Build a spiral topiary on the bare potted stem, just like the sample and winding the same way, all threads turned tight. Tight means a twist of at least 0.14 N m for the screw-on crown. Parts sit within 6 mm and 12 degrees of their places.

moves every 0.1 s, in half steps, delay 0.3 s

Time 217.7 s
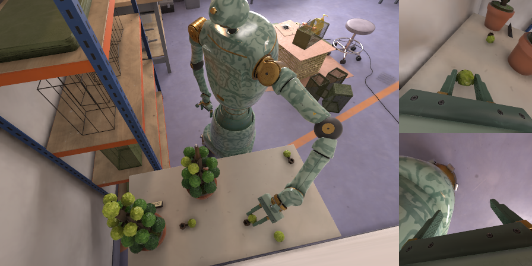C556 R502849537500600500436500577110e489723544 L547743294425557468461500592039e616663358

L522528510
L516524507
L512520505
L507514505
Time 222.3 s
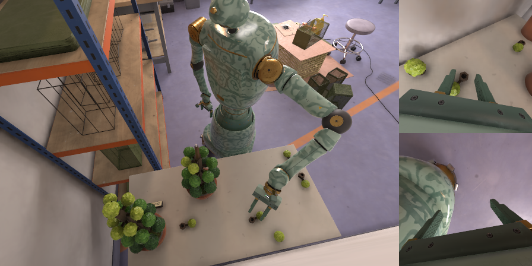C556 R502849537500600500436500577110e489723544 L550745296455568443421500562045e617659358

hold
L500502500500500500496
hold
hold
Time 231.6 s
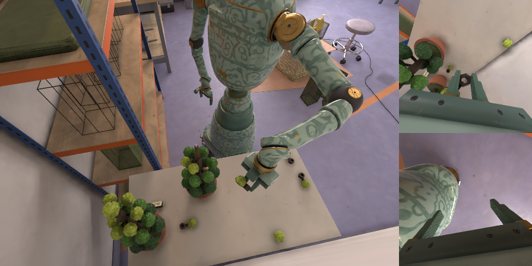C556 R502809537500600500436500577110e490683546 L536684313477596484566504425024e611626360

L483484511518468509500
L483484511518468509500
L483484511518468509500
L483482511518468509500
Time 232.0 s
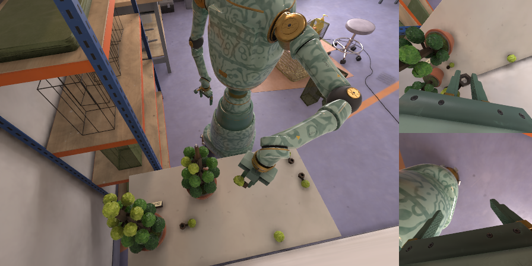C556 R502809537500600500436500577110e490683546 L533681316473596491582518445024e609626359

L483482511518468509500
L481482511521468509500
L479480510521468509500
L479478510519468507500
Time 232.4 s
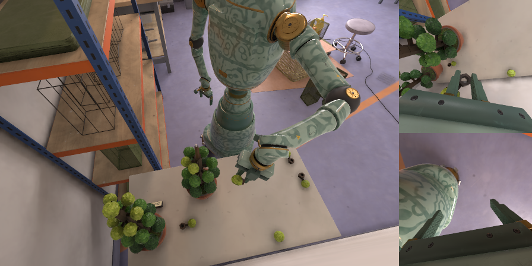C556 R502809537500600500436500577110e490683546 L529677318469595497591529470024e608625358

L479478512519468507500
L479476512521468509500
L478474511521468509500
L478474511522470508500
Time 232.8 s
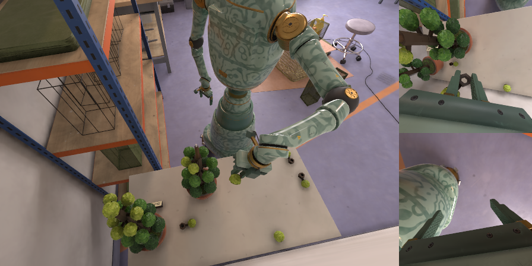C556 R502809537500600500436500577110e490683546 L525673320463593502593537498024e606625358

L478472511522470508500
L476472509522470508500
L475470511524470506500
L475468511524470506500
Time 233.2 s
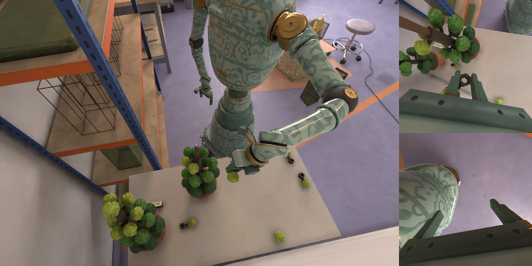C556 R502809537500600500436500577110e490683546 L520668323457590508588540526024e605624357

L475466511525470508500
L475464511525472508500
L476464509525472508500
L475462511525472508500
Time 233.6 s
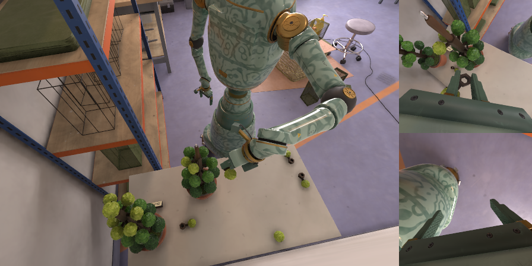C556 R502809537500600500436500577110e490683546 L516662325451587512579537549024e603623357

L473460512526474507500
L473458512526474507500
L473458512528474505500
L475456513528474505500
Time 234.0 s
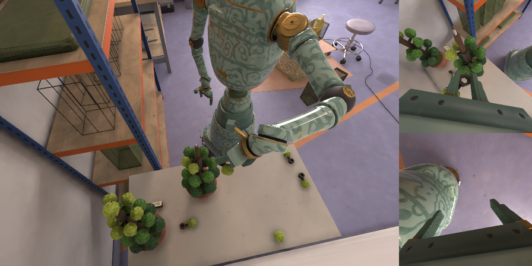C556 R502809537500600500436500577110e490683546 L509653327443580517562528573024e601622356

L476454512528474505500
L475452513529476507500
L478456511526480507500
L485474507515488503500
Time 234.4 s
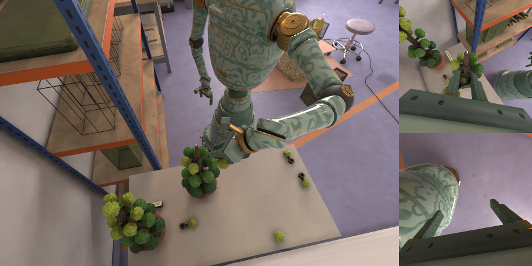C556 R502809537500600500436500577110e490683546 L504644330436574522545513588024e599620355

L495492504
hold
hold
hold
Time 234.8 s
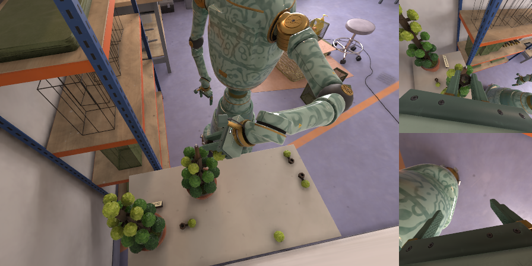C556 R502809537500600500436500577110e490683546 L500637332431569525534500594024e597619355

hold
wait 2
L487500506
L472502510500498500500
L468502511
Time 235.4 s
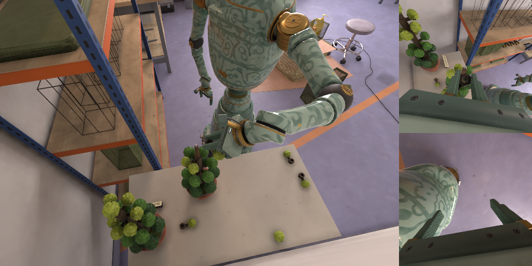C556 R502809537500600500436500577110e490683546 L500637332431569525534500594024e598619355

L471502509
L474502509
L476504509
L482508507
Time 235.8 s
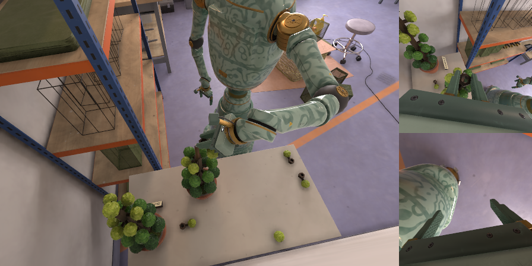C556 R502809537500600500436500577110e490683546 L495637334431569524533500594024e594619354

L488514505500498500500
L494520502
L498522501
L500524500
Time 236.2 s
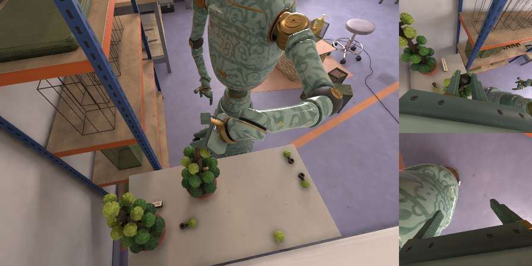C556 R502809537500600500436500577110e490683546 L490639335431569524532500595024e590620354

L502526499
L501534502
L501546502
L500552500
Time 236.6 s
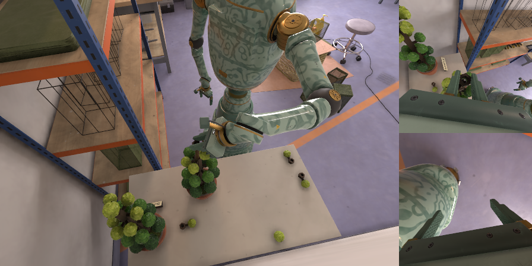C556 R502809537500600500436500577110e490683546 L489645335431569523532500595024e591623354

L500554500
L500548500
L501538502e503508503
L500526500
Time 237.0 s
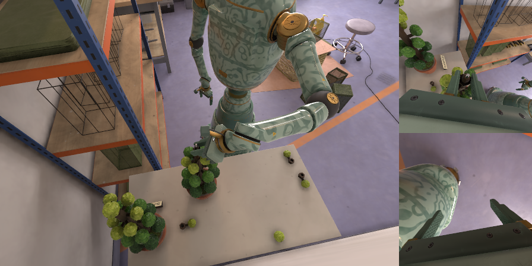C556 R502809537500600500436500577110e490683546 L489654336431569524532500595024e592626355

L502516499
L501508502
hold
hold
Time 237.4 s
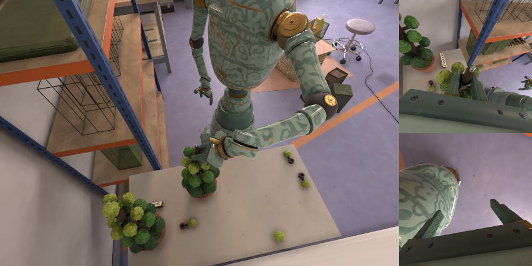C556 R502809537500600500436500577110e491683545 L489662335431568524532500595024e592628356

hold
L500504500500500500511
hold
L500502500
hold
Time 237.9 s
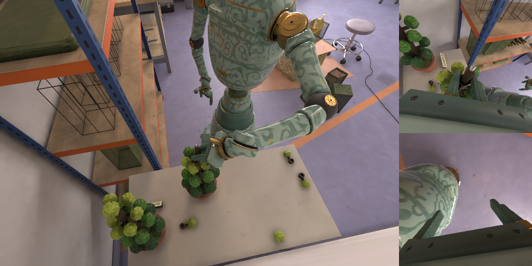C556 R502809537500600500436500577110e491683545 L489662336431568523532500595024e592629356

L509486498
L522468495
L532454491
L535452489
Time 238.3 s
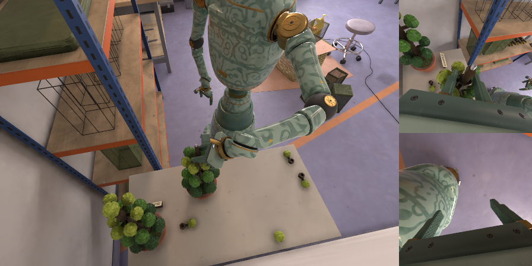C556 R502809537500600500436500577110e491683545 L490662335431568523532500595035e593628356

L526464491
L512482495
hold
hold
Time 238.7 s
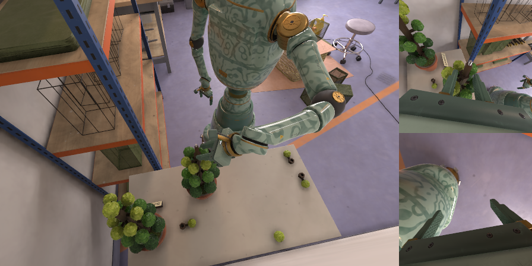C556 R502809537500600500436500577110e491683545 L496653333430568523532500595035e598624356

hold
B501500501
B504500505
B509501510
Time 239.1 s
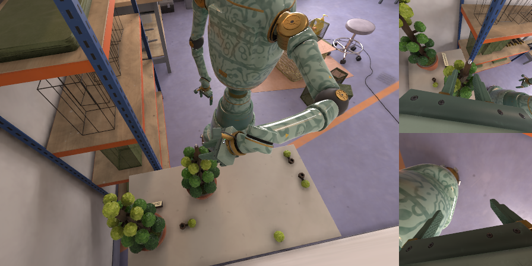C556 R502809537500600500436500577110e491683545 L497652333431568523532500595035e598624356

R500500500 B515502515
B520502520
B523502525
B526503529
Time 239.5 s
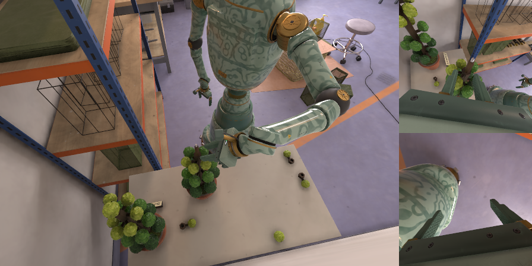C556 R498809533500600500434500575110e487683541 L499652329430568521529500596035e599624354

B529504531
L500500500 B532504533
B533504535
B533504536
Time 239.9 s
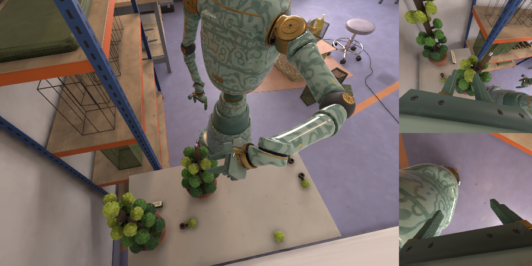C556 R486809520500600500428500569110e475683527 L504652317428568515521500598035e602624350

B533504535
B533504534
B531503533
B528503530
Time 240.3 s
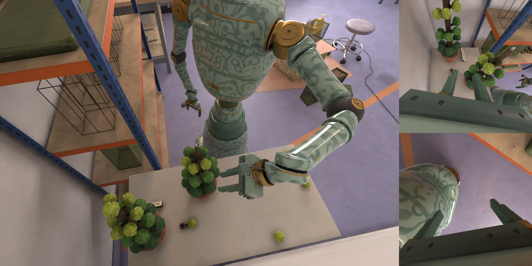C556 R473809501500600500421500561110e461683508 L512652302427568508511500599035e606624345

B524503527
B521503523
B517502518
B512501512
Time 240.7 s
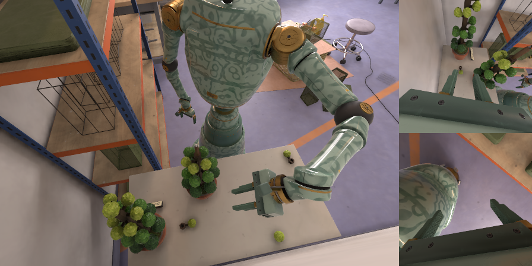C556 R464809485500600500416500554110e451683490 L521652289427568501502500600035e610624342

B507500508
hold
hold
hold
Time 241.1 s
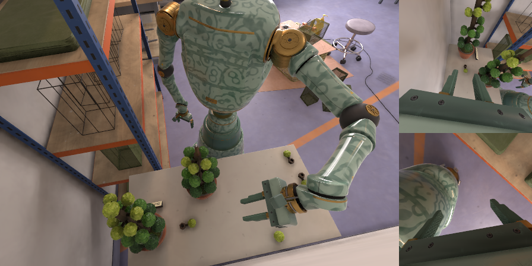C556 R460809477500600500413500550110e447683481 L525652284427568498497500600035e612624340

hold
hold
R500504500 L500504500
R501514502e499514498 L500514500e499516498
R501526502e494528500 L500528500e500532497
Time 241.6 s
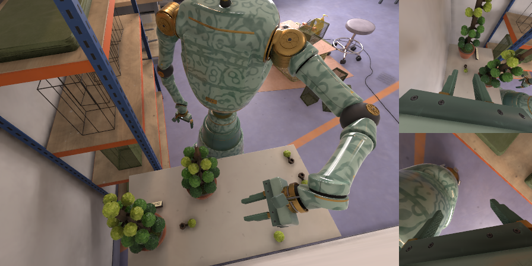C556 R460809477500600500413500550110e447683481 L525652284427568498497500600035e612624340

R500538503e494538500 L500540500e502544496
R500546503e506544495 L499548498e502546496
R501552502e517550489 L500554500e502548496
R501546502502500499500e509546492 L500546500500500500500e502546496
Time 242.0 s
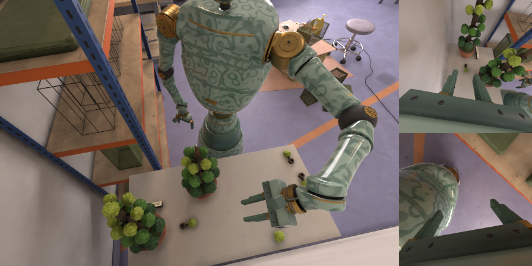C556 R460813477500600500413500550110e447689481 L525657284427568498497500600035e613630340

R500540500e500542497 L500540500e502542496
R500540500e500540497 L498540501e502540496
R500542500e502542496 L500542503e505540496
R500542500e500542497 L501542502e505542496
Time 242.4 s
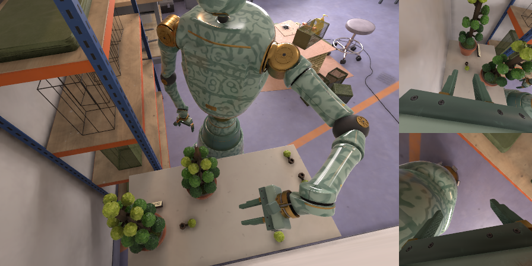C556 R460823478501600500413500550110e449696479 L525667284427568498497500600035e613638339

R501540502e499542498 L502540499e503542495
R501538502e499540498 L500538500e503540495
R500538500e497540497 L498538501e503538495
R502540499e499540496 L500538500e503538495
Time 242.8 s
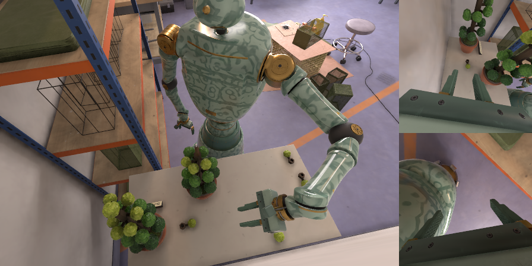C556 R460833478501600501413500550110e449708478 L525677284427568498497500600035e614649338

R502538499e496540498 L501536502e505538496
R499538498e499540498 L501536502e505538496
R499538498e499538498 L501534502e505536496
R499532498e485534504 L500528503e505534496
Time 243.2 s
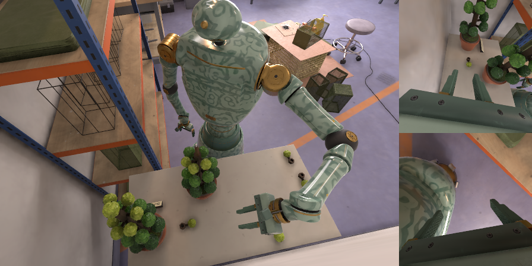C556 R460842478501600500413500550110e449716477 L525686284427568498497500600035e615657337

R497520497498500501500e476524509 L500514503e505526496
hold
hold
hold
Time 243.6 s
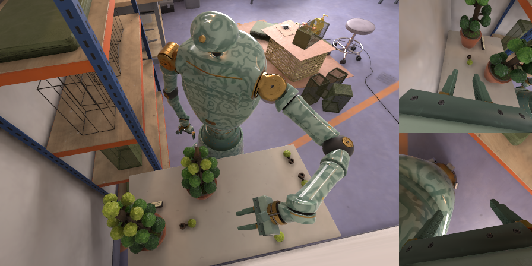C556 R460848477501600500413500550110e448722478 L525692284427568498497500600035e616663337

hold
R500500500
L493504501
L469516500500502500500
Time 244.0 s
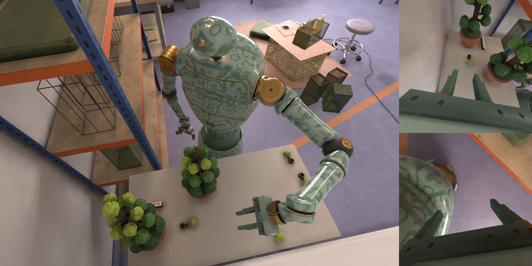C556 R460849477500600500413500550110e446724478 L525692284427568498497500600035e616664337

L445532499500504500500
L426548505500510500500
L420558510500514500500
L419566513500514500500
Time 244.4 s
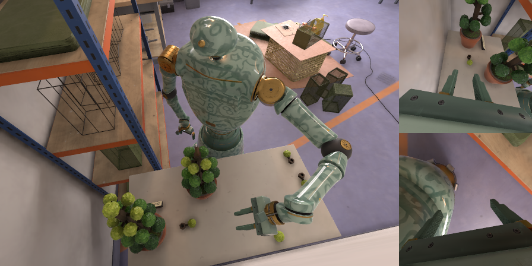C556 R460849477500600500413500550110e446724478 L521695284427568499498500600035e612668334

L421568514498514501500
L422570513498516501500
L421568509500516500500
L420568504500514500500
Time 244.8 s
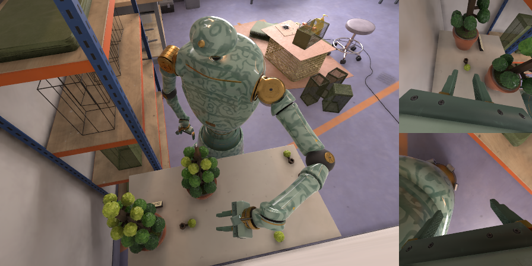C556 R460849477500600500413500550110e446724478 L504708286427568506509500600035e598677329

L423568502500514500500
L429570502500514500500
L439566505497510500500
L454558505497504500500
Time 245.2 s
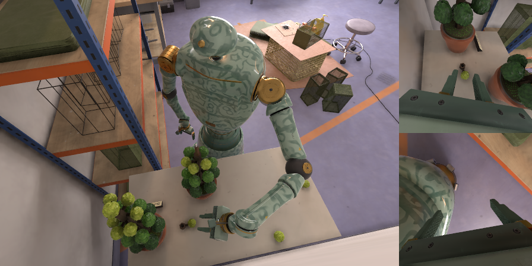C556 R460849477500600500413500550110e446724478 L488721288428568514519500598035e584684327

L473544505
L488522502500500500500
hold
L502498499
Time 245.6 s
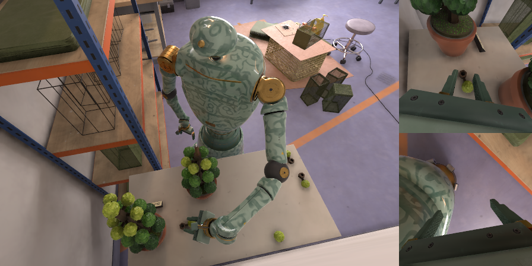C556 R460849477500600500413500550110e446724478 L474736289429568520527500596035e565690328

hold
L496506501
L481524505500498500500
L471542509
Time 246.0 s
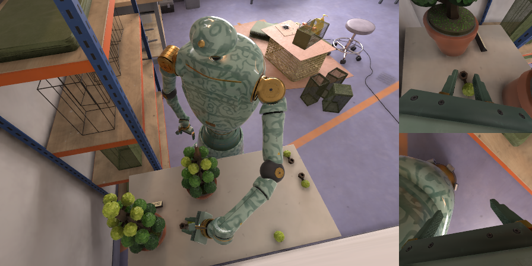C556 R460849477500600500413500550110e446724478 L473738289429568520527500596035e564690329

L471552509499498498500
L477548507
L488538505500498500500
L496526501
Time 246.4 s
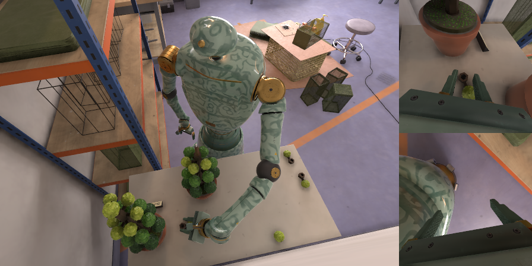C556 R460849477500600500413500550110e446724478 L469744291429568519526500596035e557693331

L498514501
hold
hold
hold
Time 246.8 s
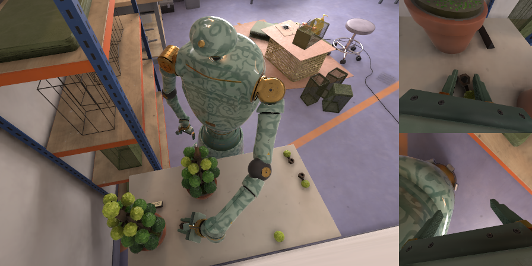C556 R460849477500600500413500550110e446724478 L467752291429568519525500597035e552694333

L500498500500500500483
hold
hold
hold
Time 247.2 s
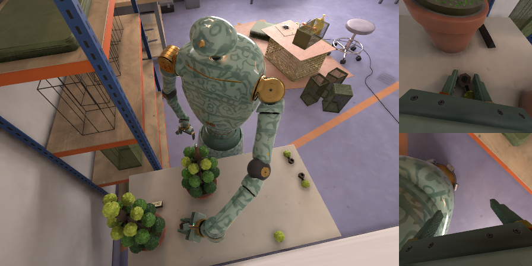C556 R460849477500600500413500550110e446724478 L466752291429568518525500597031e552694333

L501494502
L501476502500500500492
L502458499
L502442499
L500436500
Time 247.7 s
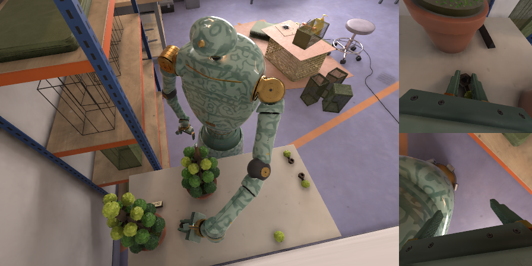C556 R460849477500600500413500550110e446724478 L466751291429568518525500597024e554694332

L498440501
L501454502
L501476502
L500492500
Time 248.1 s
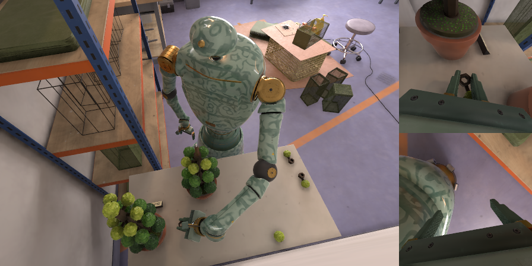C556 R460849477500600500413500550110e446724478 L467741291429568518525500597024e558691330

hold
hold
L500496500
L500482497
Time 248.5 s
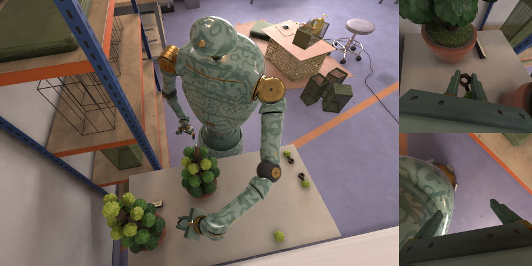C556 R460849477500600500413500550110e446724478 L467735291429568519525500597024e560689328

L505454491e511470483
L512418487e525444471
L522384489e541424465
L537364500503500500500e561408467
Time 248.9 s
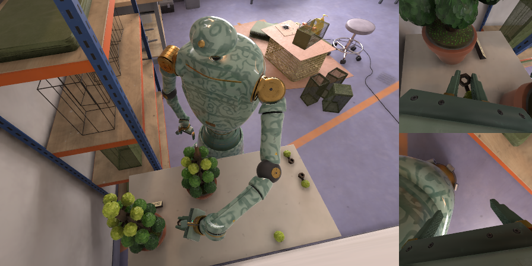C556 R460849477500600500413500550110e446724478 L467732291429568519525500597024e561687327

L551364517504500502500e579402476
L561382535504498502500e588408489
L563408544506496500500e588422502
L559432545506496500500e580438511
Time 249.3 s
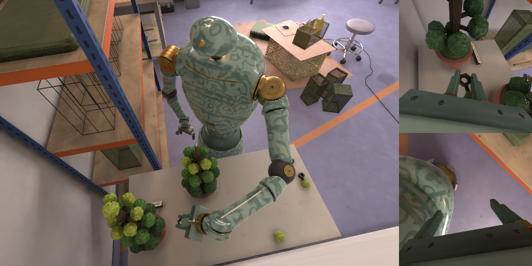C556 R460849477500600500413500550110e446724478 L473707289429568518524500597024e574668320

L550454541503496500500e565454516
L538470533503496500500e550468516
L522484520e526482509
L508494509
